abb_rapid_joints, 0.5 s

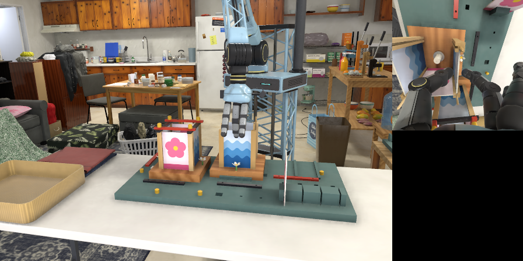R joints -12 39 20 105 -24 33 19, 667 314 200, 10 5 -99, 88 47 11, 18, tips 0 -22 176, 30 122 159, 0 19 178, -30 123 159. Torso joints 608. Base. Camera 1642 988 542, -71 -64 -27, -66 75 -3
MoveAbsJ [-12.2,39.3,20.0,105.2,-23.8,32.8,18.9], vmax, fine, tool0;
g_MoveTo 17.7;
Set_thumb [0.0,-21.8,175.7];
Set_index [30.3,121.8,159.2];
Set_middle [0.0,19.2,178.1];
Set_ring [-30.3,122.8,158.7];
Set_torso [607.9];
Set_base [0.0,0.0,0.0];

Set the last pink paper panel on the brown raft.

MoveAbsJ [-11.7,38.3,20.6,105.1,-23.2,34.0,18.4], vmax, fine, tool0;
g_MoveTo 21.6;
Set_thumb [0.0,-23.8,175.7];
Set_index [30.3,124.2,156.8];
Set_middle [0.0,21.2,178.1];
Set_ring [-30.3,124.1,156.8];
Set_base [0.1,0.0,0.0];
